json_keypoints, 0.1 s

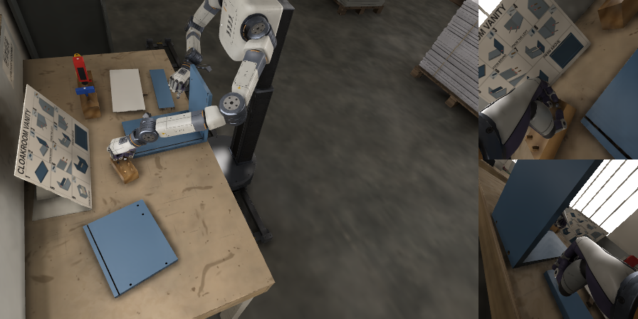R 366 49 915, 33 34 -88, 61 64 47, 0, tips 21 44 80, 17 47 124, 6 44 75, -10 41 66, -23 39 60. L 677 358 892, 10 -3 -99, -95 29 -10, 8, tips 17 -30 105, 17 -64 108, 6 -43 74, -10 -40 67, -21 -39 60. Base. Camera 654 1202 1888, -35 -55 -76, -92 36 16
{"right": {"points": [326.8, 7.8, 1020.9, 359.8, 42.4, 910.4, 372.0, 55.2, 919.8], "thumb": [21.3, 43.9, 80.4], "index": [17.3, 46.9, 124.2], "middle": [6.0, 43.9, 74.6], "ring": [-9.8, 40.6, 66.2], "little": [-22.7, 38.9, 59.7]}, "left": {"points": [664.9, 362.1, 1011.6, 663.0, 362.5, 890.8, 690.1, 354.1, 893.7], "thumb": [17.4, -30.4, 105.5], "index": [17.5, -64.4, 108.2], "middle": [6.1, -43.3, 74.2], "ring": [-10.0, -40.1, 66.5], "little": [-21.5, -39.0, 60.0]}, "base": [0.0, 0.0, 0.000]}

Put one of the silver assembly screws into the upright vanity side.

{"right": {"points": [327.9, 8.3, 1020.6, 360.8, 42.8, 910.0, 373.0, 55.6, 919.4], "thumb": [22.0, 44.5, 80.7], "index": [17.0, 47.8, 124.8], "middle": [5.9, 43.2, 74.6], "ring": [-9.8, 40.1, 66.8], "little": [-22.6, 38.9, 59.6]}, "left": {"points": [664.9, 362.0, 1006.6, 665.6, 361.5, 886.1, 687.1, 354.8, 888.4], "thumb": [17.4, -34.4, 107.0], "index": [18.5, -59.4, 108.2], "middle": [6.0, -43.4, 74.4], "ring": [-10.1, -40.0, 66.6], "little": [-21.2, -39.1, 60.1]}, "base": [0.0, 0.2, 0.000]}
